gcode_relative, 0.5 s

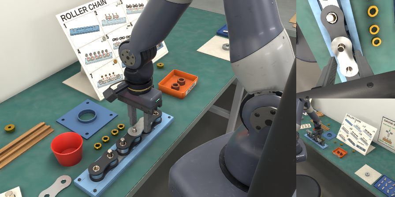R 338 144 58, -1 0 -100, 91 41 -1, 38. Base. Camera -181 417 593, 69 -40 -61, -50 -87 0

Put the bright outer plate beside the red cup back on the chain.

G91 G1 X0.0 Y-0.2 Z5.5 A0.0 B0.0 C0.0 S44.2
